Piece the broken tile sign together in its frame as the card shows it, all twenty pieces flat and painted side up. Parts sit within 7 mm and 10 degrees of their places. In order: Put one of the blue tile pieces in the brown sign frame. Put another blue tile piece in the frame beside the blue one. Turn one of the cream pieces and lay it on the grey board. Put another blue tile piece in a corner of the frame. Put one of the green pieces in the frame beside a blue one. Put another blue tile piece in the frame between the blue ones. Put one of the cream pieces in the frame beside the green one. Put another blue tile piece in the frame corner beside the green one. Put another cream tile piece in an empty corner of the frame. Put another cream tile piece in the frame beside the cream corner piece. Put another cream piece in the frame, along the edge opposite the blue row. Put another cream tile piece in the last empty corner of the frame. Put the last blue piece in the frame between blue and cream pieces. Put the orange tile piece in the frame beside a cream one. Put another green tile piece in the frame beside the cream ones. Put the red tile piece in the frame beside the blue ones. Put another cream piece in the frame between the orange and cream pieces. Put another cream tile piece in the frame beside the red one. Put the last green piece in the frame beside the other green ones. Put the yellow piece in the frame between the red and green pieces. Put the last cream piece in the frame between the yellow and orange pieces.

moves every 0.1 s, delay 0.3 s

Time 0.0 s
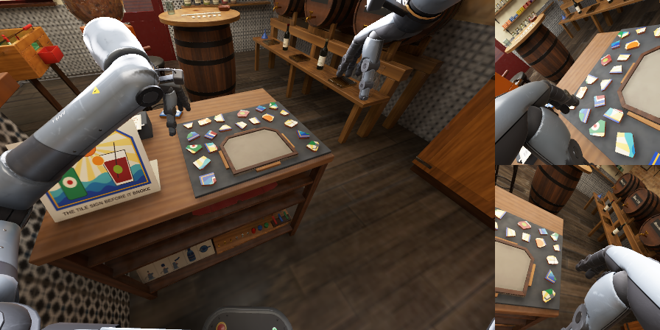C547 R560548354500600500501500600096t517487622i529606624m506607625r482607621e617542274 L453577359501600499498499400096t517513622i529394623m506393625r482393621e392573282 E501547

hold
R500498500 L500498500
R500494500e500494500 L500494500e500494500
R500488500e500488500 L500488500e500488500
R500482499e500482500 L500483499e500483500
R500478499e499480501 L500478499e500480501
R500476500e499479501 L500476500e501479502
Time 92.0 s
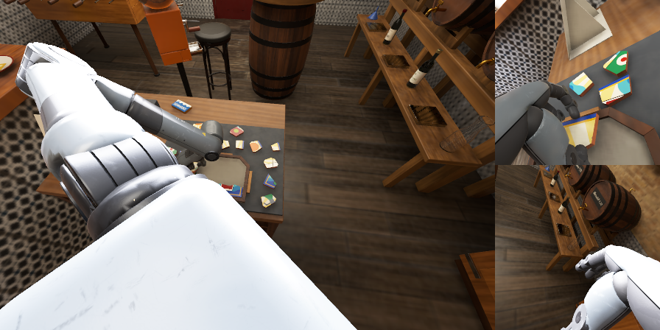C557 R633543274500600500573500569096t517487622i529606623m506607625r482607621e615538178 L444665347498600499597502523022t517481608i526428609m506456563r487458556e415553325 E547557

L500507499e499506499
L499506498
L499504497
L499502499t501495499i499505498m500499500r500499500
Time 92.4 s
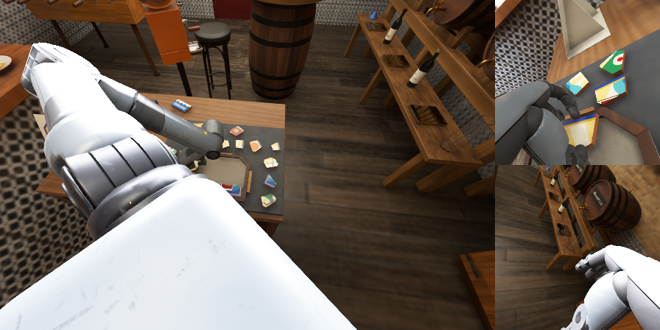C557 R633543274500600500573500569096t517487622i529606623m506607625r482607621e615538178 L444667348498600499597502524022t517481608i526428609m506456563r487458556e416554326 E547557

Lt501498500i500502500m500499500r500499500
Lt500501500i500499500m500501500r500501500
Lt500502500i500498500m500501500r500501500
Lt500503500i500497500
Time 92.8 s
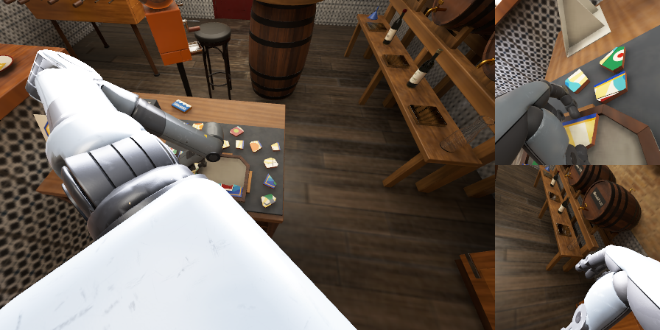C557 R633543274500600500573500569096t517487622i529606623m506607625r482607621e615538179 L444668348498600499597502525022t517481608i526428609m506456563r487458556e416556326 E547557

Lt500502500m500500503r500501503
L501499500m500500506r500501505
L501496500m500500509r500501508
L502491500t500502500i500498500m500501507
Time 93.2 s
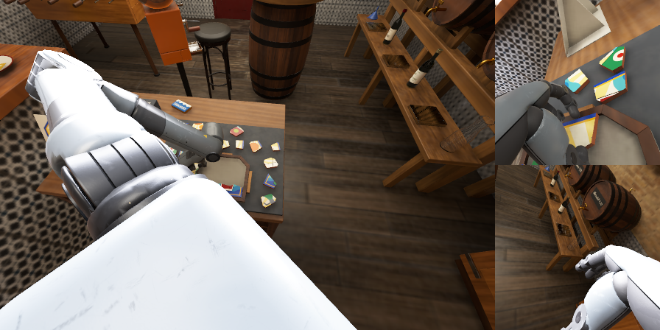C557 R633543274500600500573500569096t517487622i529606623m506607625r482607621e615538178 L444669348498600499597502524025t517482608i526426609m506456563r487458556e416556326 E547557

L511487497500499500500m500500506r500500505
L523486495500497500500r500500503
L538490492500494500500
L549496490500493500500t501500500
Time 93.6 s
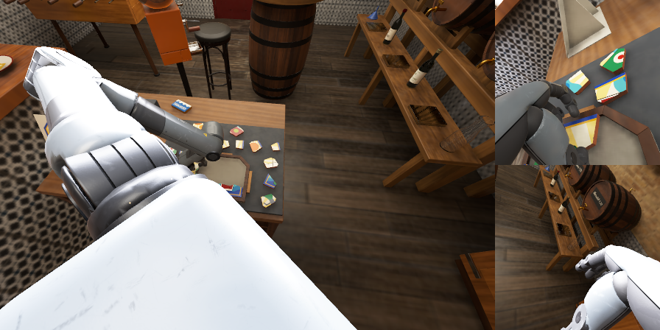C557 R633543274500600500573500569096t517487622i529606623m506607625r482607621e615538178 L444667348498600499597502524026t517483608i527425610m506457571r487460564e416554326 E547557

L554500489500492500500
L554501489500492500500e524539509
L554501489500492500500e532527515
L554501489500492500500e537518519
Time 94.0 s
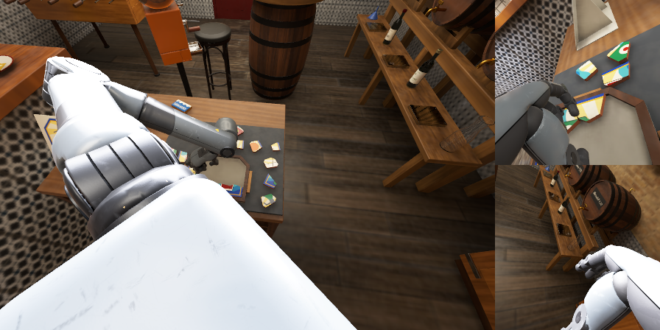C557 R633543274500600500573500569096t517487622i529606623m506607625r482607621e615538179 L460662345498600500595502531029t517485608i527423610m506456575r487460566e419562328 E547557

L554501489500492499500e539516518
L554500490499492499500e541514516
L554500490499492499500e543511514
L553501489500493499500e544512510
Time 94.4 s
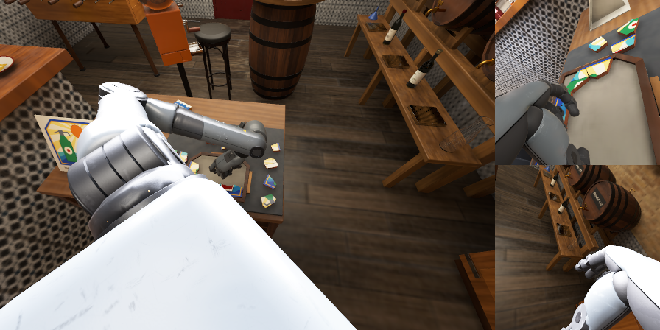C557 R633544274500600500573500569096t517487622i529606623m506607625r482607621e615538178 L483663340498600500591502542028t518485608i527423610m506456575r487460566e432575333 E547557

L549505490500493500500e541516504
L544509491500494500500e538513502
L532509494500495499500e530506502
L520506496e519502501
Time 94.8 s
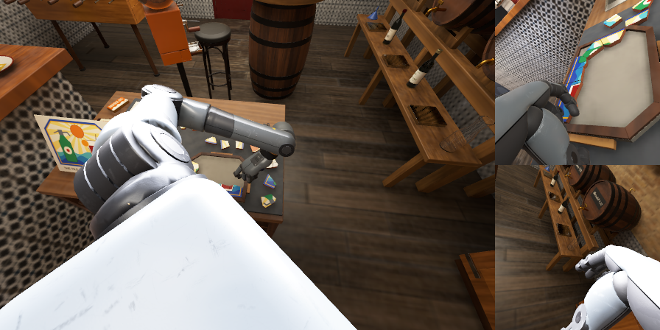C557 R633544274500600500573500569096t517487622i529606623m506607625r482607621e615538178 L507663335498600499585502552028t518485608i527423610m506456575r487460566e450581339 E547557

L509503498500499499500
L502501499
hold
L500500500
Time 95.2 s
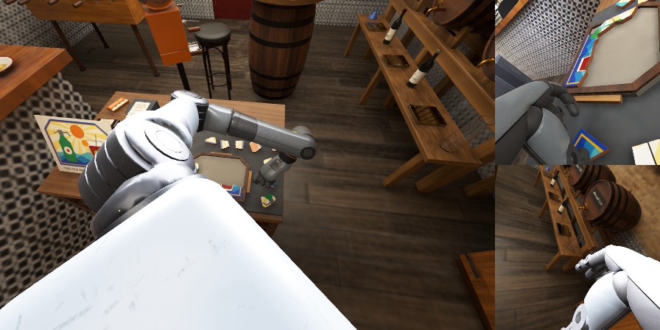C557 R633544274500600500573500569096t517487622i529606623m506607625r482607621e615538178 L521667332498600499582502558028t518485608i527423610m506456575r487460566e463585340 E547557

L500501500
L501506500
L502510499500501500500
L502511499
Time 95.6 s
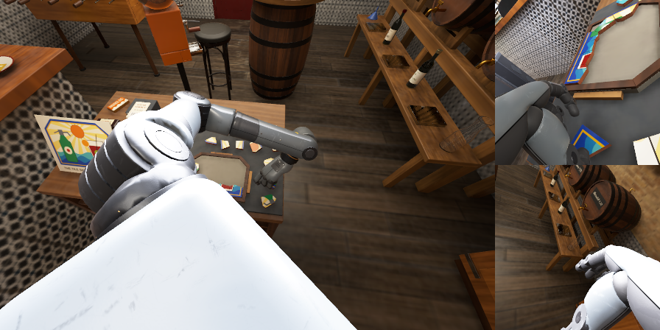C557 R633544274500600500573500569096t517487622i529606623m506607625r482607621e615538178 L522667332499600499581502558028t518485608i527423610m506456575r487460566e464585340 E547557

L501508500t500497500i500501500
L500505500t500495500i500503500
Li500504500
Lt500496499i500506499
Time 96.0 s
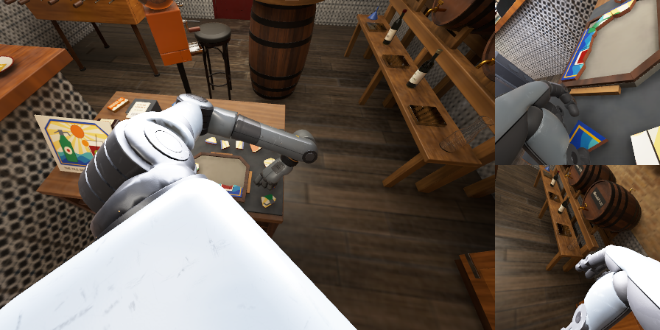C557 R633544274500600500573500569096t517487622i529606623m506607625r482607621e615538178 L523671332498600499582502557028t518485608i527423610m506456575r487460566e466587339 E547557

Lt500501499i500501499
Lt500499499i500503499m500500499r500500499
Lt500497499i500503499m500500497r500500497
Lt501495500i500504499
